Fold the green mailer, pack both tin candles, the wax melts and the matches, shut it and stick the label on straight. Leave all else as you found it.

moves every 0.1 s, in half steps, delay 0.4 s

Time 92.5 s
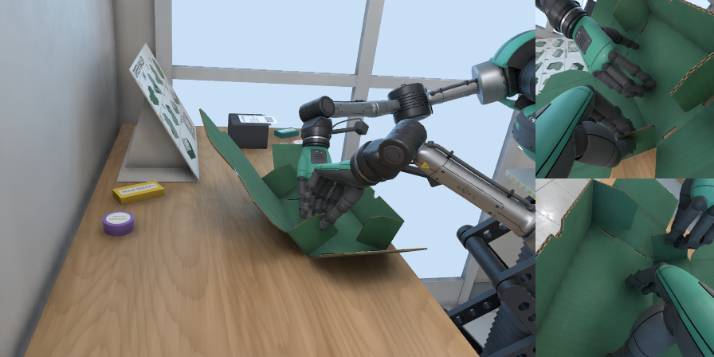C525 R535613456498600497503497400096t515489622i521605625m506607625r488607621l472604603e596569532 L532599419464593492523500403000t513463624i521450625m504450625r487450623l472451610e622579365

Rm497501501
hold
hold
Rm497500502
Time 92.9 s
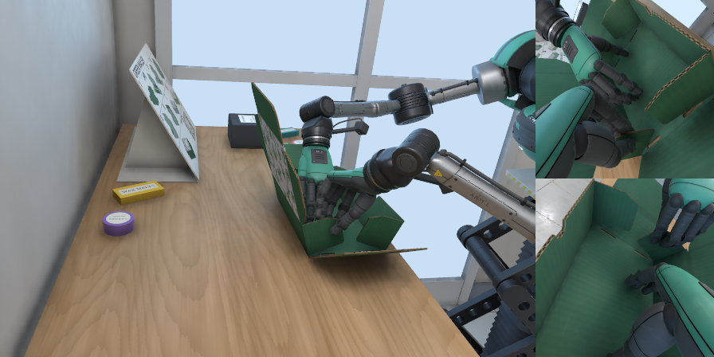C525 R535613456498600497504497400096t514489622i521605625m505607625r488607621l472604603e596569532 L537603420464593492523500403000t513462624i520449626m504449625r487451622l472451610e627580363

Rt500504501
Rm496500502
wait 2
L499520494501498496500
Rm497500502 L504524493501496496500
L506526491499496494500
Rt501504501 L506526491499494494500
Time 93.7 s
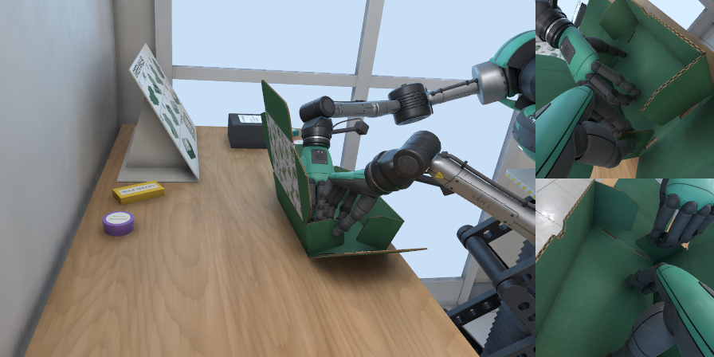C525 R535613456498600497504497400096t514489622i521605625m504607625r488607621l472604603e596569532 L538603420464593492523500403000t514462624i520449626m504449625r488451622l472451610e628580363

Rm497499502 L504524493t507480492l500501499
Rm497499501 L500522492
hold
hold
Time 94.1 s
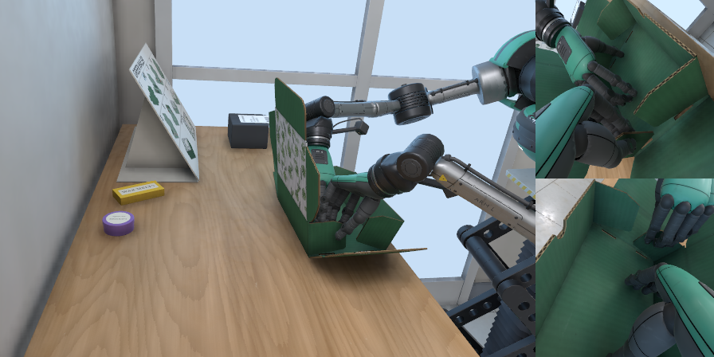C525 R535613456498600497504497400096t514489622i521605625m504607625r488607621l472604603e596569532 L539605420465593491524500403000t514462624i520449626m504449625r488450622l472451610e629580362

hold
Rm497498502
Rt502504501
hold
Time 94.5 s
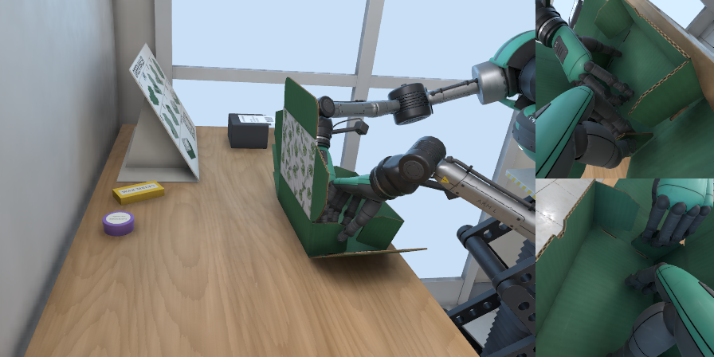C525 R535613456498600497504497400096t514489622i521605625m504607625r488607621l472604603e596569532 L540606420465593490525499403000t514463624i520450625m504449625r488450622l472450609e630581361

Lt508479492i500509497m501503499
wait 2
Rm497497503
Lm500504498r501506496l499502500
Rt502504501
Rt503504501
Lr500505497
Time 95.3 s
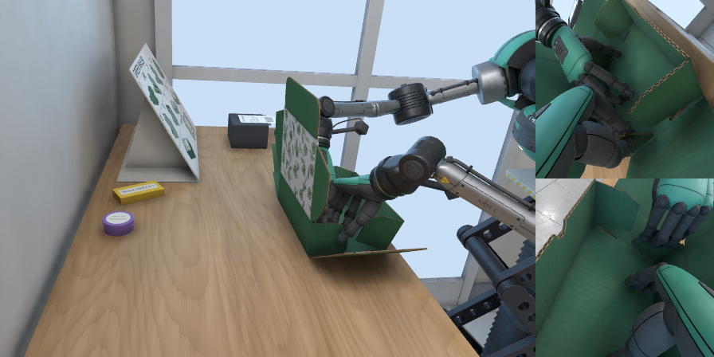C525 R535613456498600497504497400096t514489622i521605625m504607625r488607621l472604603e596569531 L540606420465593490525499403000t515463624i520450625m504449626r488450622l473450609e630581361

hold
hold
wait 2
Rt503504501
hold
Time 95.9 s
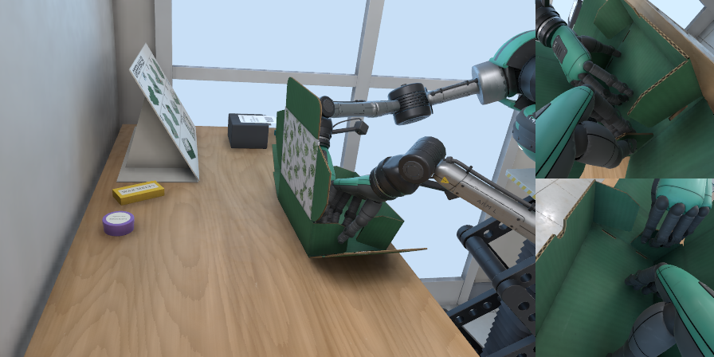C525 R535613456498600497505497400096t514489622i521605625m504607625r488607621l472604603e596569532 L540606420465593490525499403000t515463624i520450625m504449625r487449621l472450610e630581361

hold
Rt504504501m497496503
Rm497496503
Rm497496502
hold
Li500508497m500503499r501504498l500503499
hold
Rt504504501
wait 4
Rt505504501
hold
hold
R503518505t503508503i500498501m498496502r500498500l500499501
R509492506507504496500t501511503i500495501m499492501r500492500l500496502
R511466505t499509502m501487500r500489500
R511442507502502499500i500495500r500495500l500495503
R510420519496502499500t499501499i500496499m501497499r500496500l500496502 Li499510496r501502499
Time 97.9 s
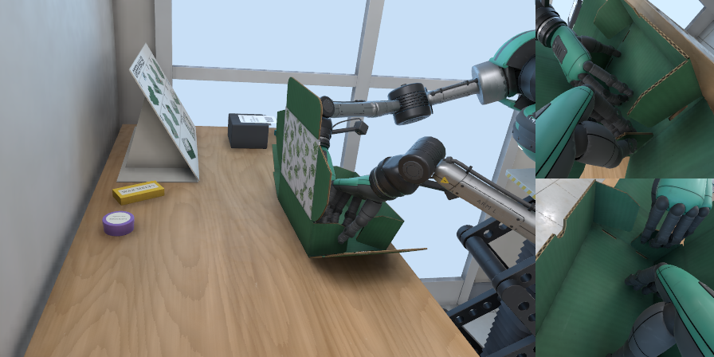C525 R535613456498600497505497400096t515489622i521605625m504607625r488607621l472604603e596569531 L540606420465593490525499403000t515462624i521450626m504449626r487449621l472450610e630581361

R510410535488502499500i500496500m501499500l500501500
R505410550482502498500t500509501i500496501m500497500l500499501 L500508500
R498418561480502497500t500499500i500499500m500499500e510486556
R489432573478504499500t500498500e516490557
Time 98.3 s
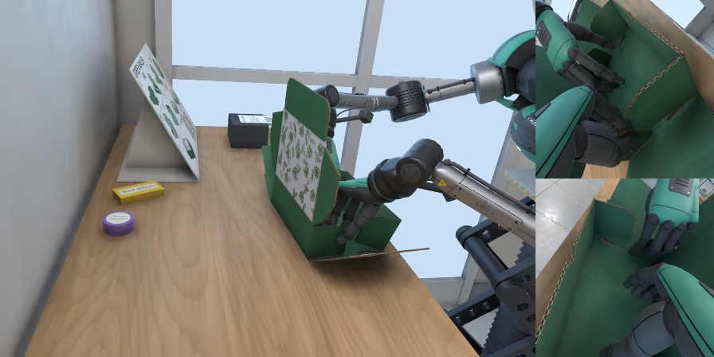C525 R537605458500600498503498400082t515499625i521598626m504595625r488598622l472598605e596568535 L540607419466594490525499403000t517461624i521448626m504449626r487451620l472452609e630581361

R482448586476504498500 Lt504482492i499512495m500504498r500501500
R477462597476506498500m500501500
R474472603476506498500
R476474605475506500500 L500506500
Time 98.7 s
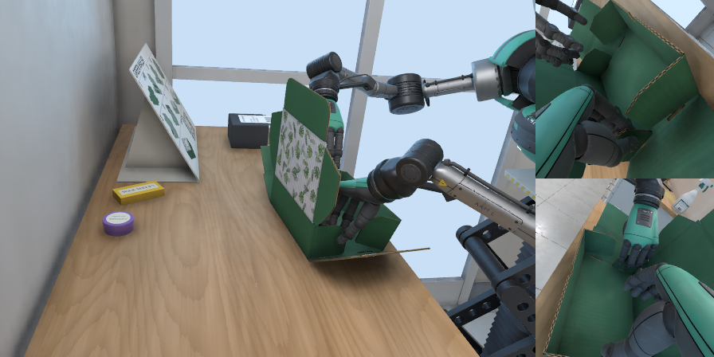C525 R538587468500599486502486401077t515502625i521594626m504594625r488596622l472596607e597565545 L540607419466594490526499403000t517461624i521448626m504449626r488451620l472452609e630581361

R480480604475506500500 Li498511496l501501499
R491496603477506501500
R503514603478504499500e537514544
R513528604480504499500 Lt502482493l501500500
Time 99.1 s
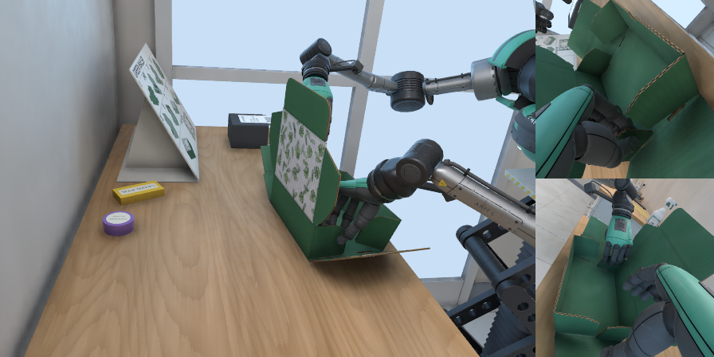C525 R533579487499595469498469405081t515499625i521595625m504595625r488596622l472595607e602566556 L539607419466594490526499403000t517461624i523448626m503449626r488450621l472452609e630580361

R518534601482504500500
R518542588485504501500
R516548572487502501500
R511560540
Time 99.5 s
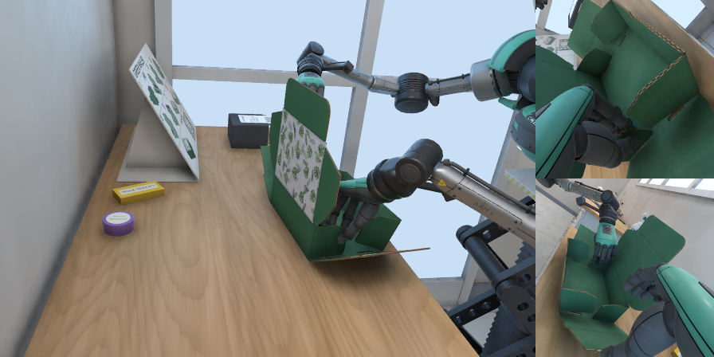C525 R532578505497590456495455411081t515499625i521595625m504595625r488596622l472595607e609568564 L539607419466594490526499403000t518461624i523448626m503449626r488450621l473452609e630580361

R506570512496500499500
R503576495
R503572488
R505550477e507516496 Lt501482493i497512495m501504498
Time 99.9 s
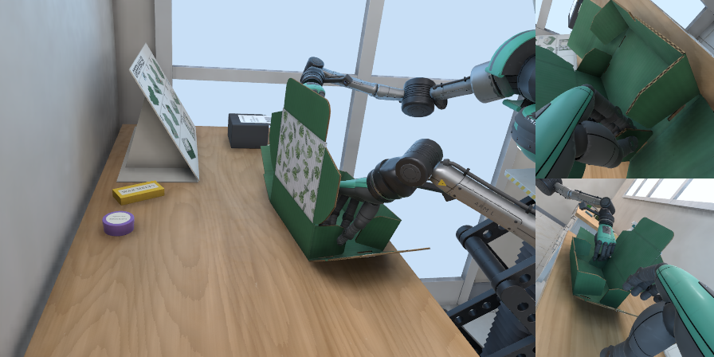C525 R535585523495584446493445417081t515499625i521595625m504595625r488596622l472595607e617572571 L539607419466594490526499403000t517461624i523448626m503449626r488451621l473452609e630581361

R508524465e510512500
R511496461500502500500 L500504498
R511480463498506501500
R514472458496512501500 L500504500i500514494l499500500
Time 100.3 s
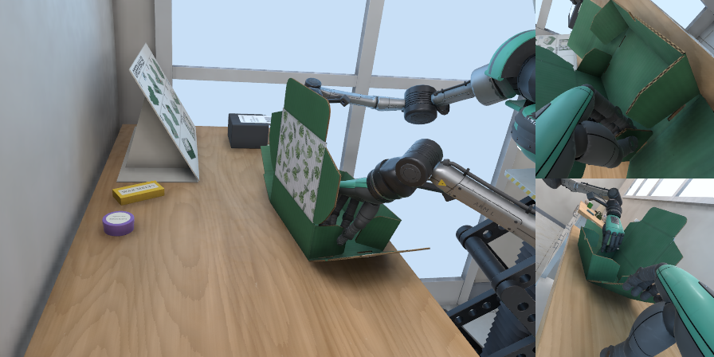C525 R536601524496583444493444418081t515499625i521595625m504595625r488596622l472595607e618577569 L539607419466594490526499403000t517461624i523448626m503449626r488451621l473452609e630581361

R518470449496520499500
R525462436500528498500 L501506502
R529456427504532499500 L504508501
R534460417511534496500 L506510501t500482493i497513495
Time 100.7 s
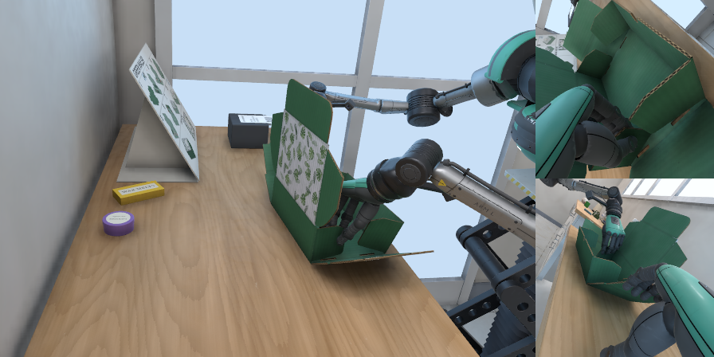C525 R538600518494582443492443418081t515499625i521595625m504595625r488596622l472595607e621579570 L539607419467594490526499403000t517461624i520447626m504450625r488451620l474452609e630581361

R532470415516534493500 L505512503
R530478415518532492500
R529484418518530492500 L503514503
R523492438516524491500i500502500
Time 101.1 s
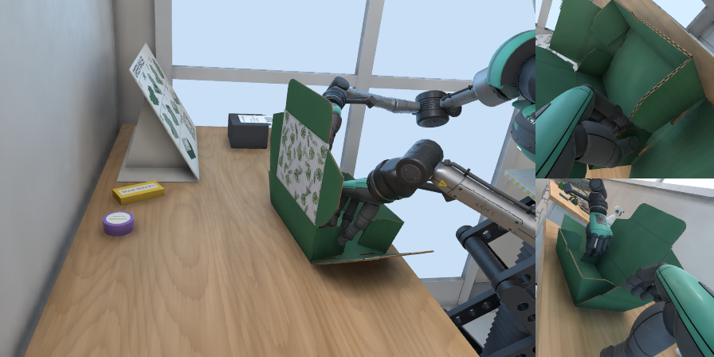C525 R543592503483583446475444421081t515499625i521594625m504595625r488596622l472595607e630581575 L539607419466594490526499404000t518461624i523448626m504450625r488451620l472452609e630581361

R514500458512520493500e479488493
R509506469510518492500i501505500
R509508471512518493500i502506500
R511516470513524489500
